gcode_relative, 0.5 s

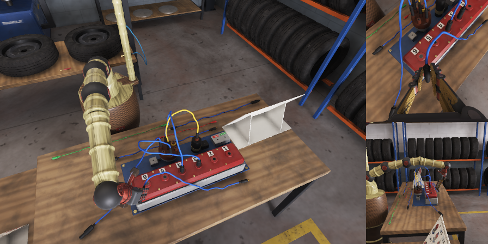R 786 -30 200, -29 34 -89, 77 64 0, 20. Base. Camera 1182 -50 1059, -58 31 -75, 46 89 1

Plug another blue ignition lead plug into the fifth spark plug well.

G91 G1 X-1.4 Y35.0 Z-0.3 A17.0 B12.9 C-14.2 S0.2
